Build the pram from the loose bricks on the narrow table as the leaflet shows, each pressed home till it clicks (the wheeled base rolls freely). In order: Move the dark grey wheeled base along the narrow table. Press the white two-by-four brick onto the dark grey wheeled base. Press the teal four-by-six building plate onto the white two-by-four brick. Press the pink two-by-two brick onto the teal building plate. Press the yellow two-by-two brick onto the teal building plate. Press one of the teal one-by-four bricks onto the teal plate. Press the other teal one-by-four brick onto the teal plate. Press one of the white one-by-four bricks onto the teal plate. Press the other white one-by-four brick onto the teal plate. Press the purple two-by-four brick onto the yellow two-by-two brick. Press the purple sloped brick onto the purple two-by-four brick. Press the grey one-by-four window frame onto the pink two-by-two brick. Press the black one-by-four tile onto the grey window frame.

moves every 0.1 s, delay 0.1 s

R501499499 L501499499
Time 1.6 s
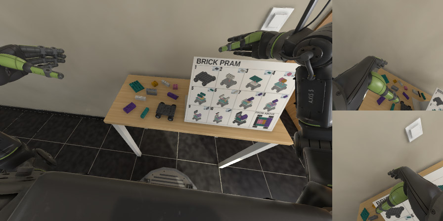C553 R552544355422540548557513581096t515488623i521606624m504606625r487607622l472604602e610581276 L421543325582540541542506410096t515512623i521394624m504394625r487393622l472396602e389600268

R501498499 L500497499
R500493499e500494500 L500493499e500494500
R500487500e500487500 L501487499e501488500
R500481500e500482500 L501481500e501482500
R501477499e500478501 L501477500e499478500
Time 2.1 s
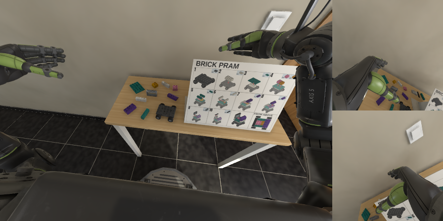C553 R552544355422540548557513581096t515488623i521606624m504606625r487607622l472604602e610580277 L421542325582540541542506410096t515512623i521394624m504394625r487393622l472396602e388600268

R501473499e500476502 L500474499e497475501
R501474499e500476502 L500474499e497475501
R500478499e500479501 L500477499e499478500
R500479499e500480500 L501478499e500479500
R500479499e500480500 L501478499e500480500
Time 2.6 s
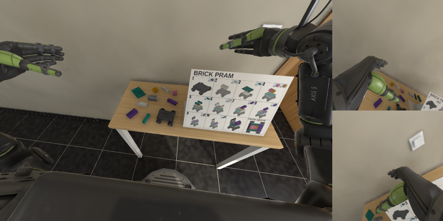C554 R552543355422540548557513581096t515488623i521606624m504606625r487607622l472604602e610579277 L421541325582540541542506410096t515512623i521394624m504394625r487393622l472396602e387598268

R501479499e500480499 L501479499e501481500
R501479499e500480499 L501480499e501481500
R501479499e500480500 L500480499e501481500
R500479499e500480500 L500479498e500480500
R500480498e500481499 L500479498e500480500
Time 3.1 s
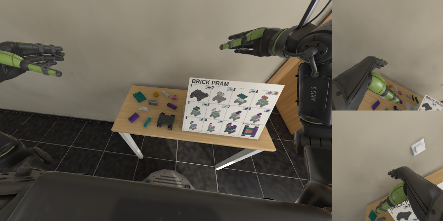C554 R552542355422540548557514581096t515488623i521606624m504606625r487607622l472604602e610579277 L421541325582540541542506410096t515512623i521394624m504394625r487393622l472396602e387599268

R501480498e500481499 L501479499e500480500
R501478499e500480500 L501478499e500480500
R501478499e500479500 L501478498e500480500
R500481498e500481499 L500480498e501482499
R500485498e500484497 L500484498e504486498
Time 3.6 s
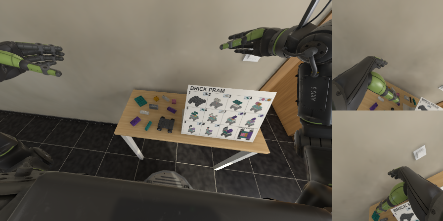C554 R552543355422540548557514581096t515488623i521606624m504606625r487607622l472604602e610580277 L421541325582540541542506410096t515512623i521394624m504394625r487393622l472396602e387599268

R501489499e500489497 L501490499e505491498
R501495499 L501496499
hold
hold
hold
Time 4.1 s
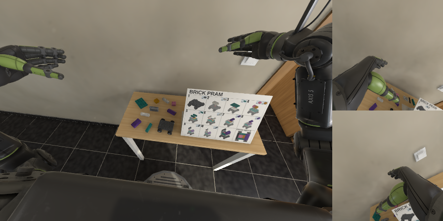C554 R552544355422540548557513581096t515488623i521606624m504606625r487607622l472604602e610581276 L421543325582540541542506410096t515512623i521394624m504394625r487393622l472396602e389600267

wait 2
Li499500500m500510500r500504501
Li497500500m500534493r500524499l501512505
Li495500500m501555471r501557481l505543504
Li495500500m502548457r502559455l507562480
Lm502526462r502537451l505549456
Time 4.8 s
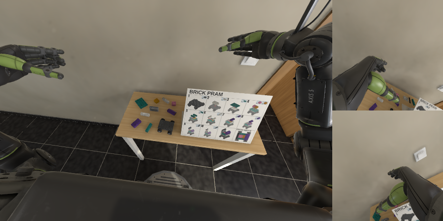C554 R552544355422540548557513581096t515488623i521606624m504606625r487607622l472604602e610581276 L421543325582540541542506410079t515512623i517395624m505442607r488438612l475426609e389600268

Lm501507480l503521459
Lm500502493r501501489l501502478
Lm500500495l500499492
Lr501500498
Lr500500498l500499497
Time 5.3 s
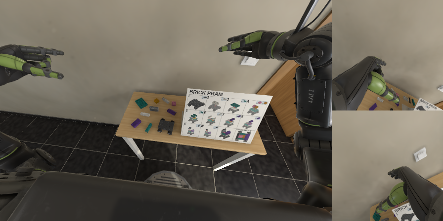C554 R552544355422540548557513581096t515488623i521606624m504606625r487607622l472604602e610581276 L421543325582540541542506410072t515512623i515395624m506456576r490460570l479461562e389600268

Lr500499496
hold
Ri499500500m500493500r500499500 Lr500500498
Ri497500500m500467494r500480501l501492504
Ri495500500m501445473r501448487l503463506
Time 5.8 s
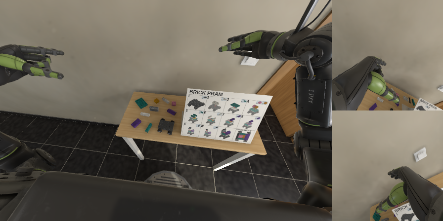C554 R552544355422540548557513581096t515488623i520606624m504594625r487601622l472603603e610581276 L421543325582540541542506410072t515512623i515395624m506456575r490460566l479461559e389600268

Ri495500500m502450457r502438457l507439486
Rm502473461r502459447l506447460
Rl504474456
Rm501497492r501499488l500497474
Rm500499495r500500498l500500492
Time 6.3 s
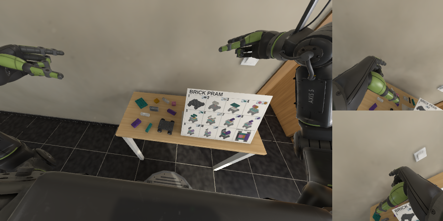C554 R552544355422540548557513581072t515488623i515605624m506544578r490540569l478538565e610581276 L421543325582540541542506410072t515512623i515395624m506456575r490460566l479461559e389600268

Rm500500496r500500498l501500498
Rr500500496l501500496
Rr500500498l500501497
Rr500500498l500500498
Rl500500499
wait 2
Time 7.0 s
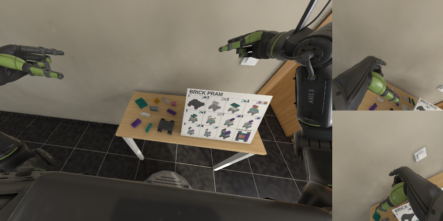C554 R552544355422540548557513581072t515488623i515605624m506544574r490540566l479539560e610581276 L421543325582540541542506410072t515512623i515395624m506456575r490460566l479461559e389600268

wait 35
L509511501499503503500
L519524503497505506500t500495502i500510502
L526533505496507508500t500488502
L529537506496508509500t500489501i500509501
L530539506496509510500t500495500
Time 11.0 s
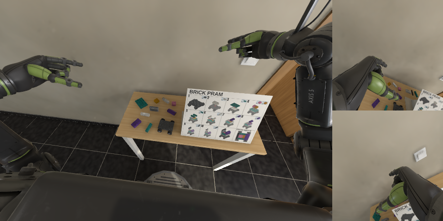C554 R552544355422540548557513581072t515488623i515605624m506544574r490540566l479539560e610581276 L431557328581551530532505406057t515502625i515405626m506456575r490460566l479461559e393606264

L530539505496509510500t500502500i500501500
L530539505497508510500t500496501i500506501m500500499r500500499
L529540505498507510500t499500500i500501500m500501500r499500500e513513492
L529540505498507509500t500495500i500504500m500500499
L530539504498507508500t500491500i500509500m500500497r500499498l500500498
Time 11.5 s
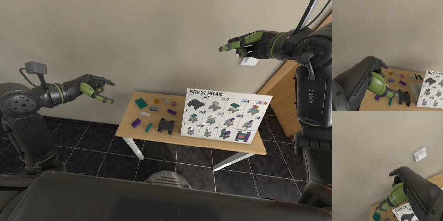C554 R552544355422540548557513581072t515488623i515605624m506544574r490540566l479539560e610581276 L447580331573566515517504401052t515500625i515409626m506457574r490460566l479461559e399612259

L530539504498507508500t501485500i501514500m500500497r500500497l501500497
L530540504499507509500t500503499i500494499m500500501r500500501l500500501
L530540504499507509500r500500502l500500502
L530539504499507508500
L530539505500507509500
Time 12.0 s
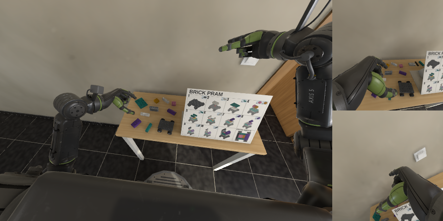C554 R552544355422540548557513581072t515488623i515605624m506544574r490540566l479539560e610581276 L463603333563578503502502400052t515499624i515407625m506456574r490460566l478461560e404617257

L530539505500507509500i500499500
L530539504500507509500t500501500e519509503
L530539504500507509500
L531539505501507509500
L530539505501507509500
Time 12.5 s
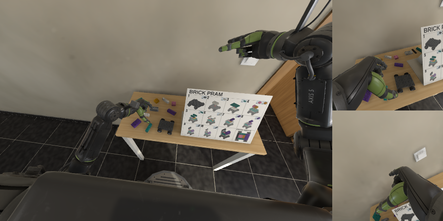C554 R552544355422540548557513581072t515488623i515605624m506544574r490540566l479539560e610581276 L479626336548588495488501401054t515500624i515406625m506456574r490460566l478460560e414621259

L531540504501507509500
L530539505502507509500
L525533504502506507500
L517523502501505505500
L508511500501503503500
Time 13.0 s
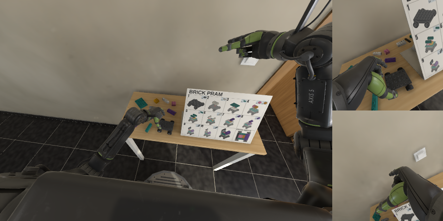C554 R552544355422540548557514581072t515488623i515605624m506544574r490540566l479539560e610581276 L493646338534594491476500403054t515500624i515406625m506456574r490460566l478460560e423624262

L502503500
hold
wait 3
L499498499
L498498498
hold
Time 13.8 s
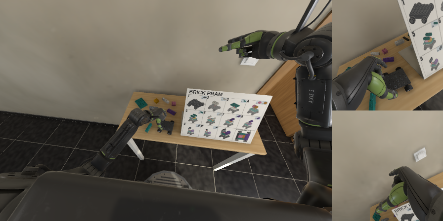C554 R552544355422540548557514581072t515488623i515605624m506544574r490540566l479539560e610581276 L494646338533594492475501403054t515500624i515406625m506456574r490460566l478460560e423624262

L499499499
hold
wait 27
L504511500499499500500
L508523500
L508524499
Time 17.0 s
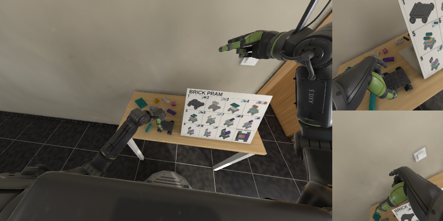C554 R552544355422540548557513581072t515488623i515605624m506544574r490540566l479539560e610581276 L495650338533594491476499403054t515500624i515406625m506456574r490460566l478460560e425624262

L506519499
L504512498
L501506498
hold
L499500500
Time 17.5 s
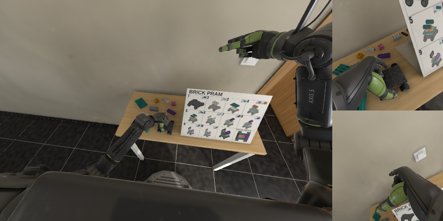C554 R552544355422540548557514581072t515488623i515605624m506544574r490540566l479539560e610581276 L497658337533594491476499403054t515500624i515406625m506456574r490460566l478460560e427625260

Lt500494500i500507500
hold
Lt500494500i500507500
Lt500494500i500507500
Lt500495500i500506500
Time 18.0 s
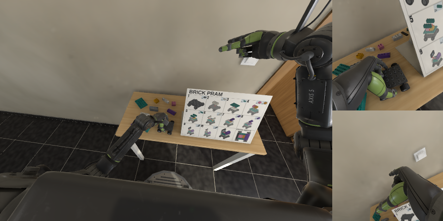C554 R552544355422540548557514581072t515488623i515605624m506544574r490540566l479539560e610581276 L497658338533594491476499403044t515494624i515414625m506456574r490460566l478460560e427625260

Lt500495500i500506500
Lt500497500i500504500
Lt501490500i501510500m500500498r500500498l501500498
Lt501483499i502516499m500500497r500500497
Lt501482499i502518499m500500497l501500497
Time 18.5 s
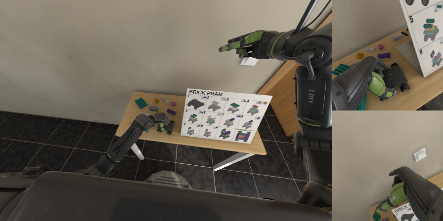C554 R552544355422540548557514581072t515488623i515605624m506544574r490540566l479539560e610581276 L497658338533594491476499403040t515491624i515417625m506456573r490460565l479460559e427625260

Lt501481498i501518498m500500497r500500497
Lm500500497r500500497l501500498
Lm500500497r500500497l500500498
Lm500500497r500500497l500500498
hold
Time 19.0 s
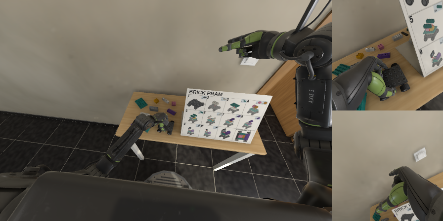C554 R552544355422540548557514581072t515488623i515605624m506544574r490540566l479539560e610581276 L497658338533594491476500403039t515491624i515418625m506456567r490460560l479460554e427625260

Lm500500497r500499497l500499498
hold
Lm500500497l500499498
hold
Lm500499498r500499499l500499498
hold
hold
Lr499499499
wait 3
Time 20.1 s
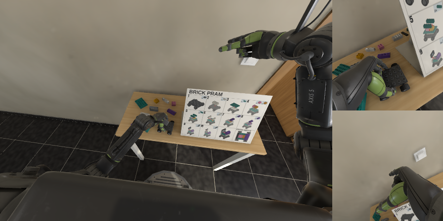C554 R552544355422540548557514581072t515488623i515605624m506544574r490540566l479539560e610581276 L497658338533594491476500403039t515491624i515418625m506455562r490458556l478458551e427625260

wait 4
L500493499
L499485499500499500500
L498476501500496500500
L497470503499492500500
L496470505498488500500
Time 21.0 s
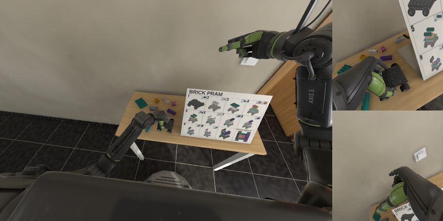C554 R552544355422540548557514581072t515488623i515605624m506544574r490540566l479539560e610581276 L497649338533594493482499402039t515491624i515418625m506455562r490458556l478458551e429625261

L495473507497485500500
L495477508497484501500e512498513
L497481508498484501500e506496517
L498486508499483500500e503496517
L498490507500483500500e503496514
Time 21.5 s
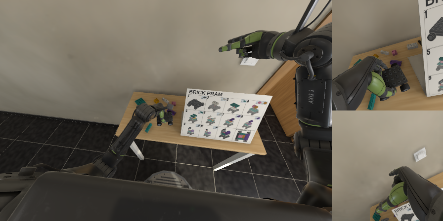C554 R552544355422540548557514581072t515488623i515605624m506544574r490540566l479539560e610581276 L495638343534594499512495401039t515491624i515418625m506455562r490458556l478458551e434624268

L496496506501484500500e501496510
L494502504501484500500e499497506
L492508502501483501500e497498504
L491511502502483501500e497499502
L490514503502483500500e501501499
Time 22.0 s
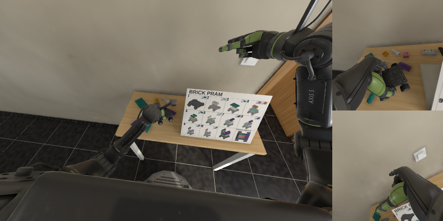C554 R552544355422540548557514581072t515488623i515605624m506544574r490540566l479539560e610581276 L492641346531594512542498409039t515491624i515418625m506455562r490458556l478458551e433623271

L490517505501484500500e502501500
L491520508501484500500e503499504
L492522510501484499500e502497507
L495523508501487499500e501497508
L496521506501491500500e502499504
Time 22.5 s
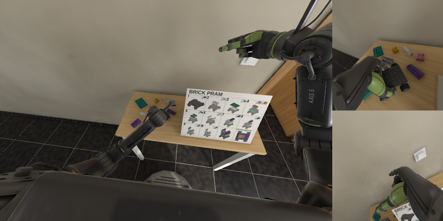C554 R552544355422540548557514581072t515488623i515605624m506544574r490540566l479539560e610581276 L488652351526594522567499426039t515491624i515418625m506455562r490458556l478458551e434622273

L497512503
hold
L499499499500500500500
hold
hold
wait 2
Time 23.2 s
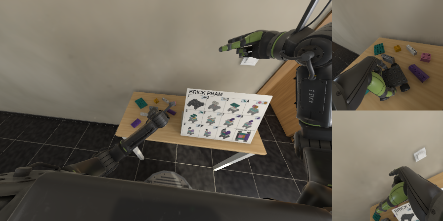C554 R552544355422540548557514581072t515488623i515605624m506544574r490540566l479539560e610581276 L487655352525594523569499428039t515491624i515418625m506455562r490458556l478458551e435622273

hold
L499501499
L499503499
L499505499
L499505499
L499504499
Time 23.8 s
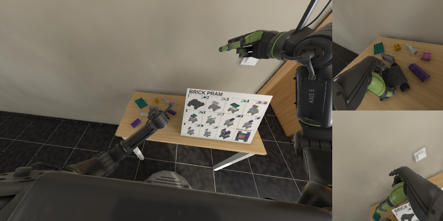C554 R552544355422540548557514581072t515488623i515605624m506544574r490540566l479539560e610581276 L487658352525594523569499428039t515491624i515418625m506455562r490458556l478458551e435623272

L499504499
L499506499
L499498499
hold
hold
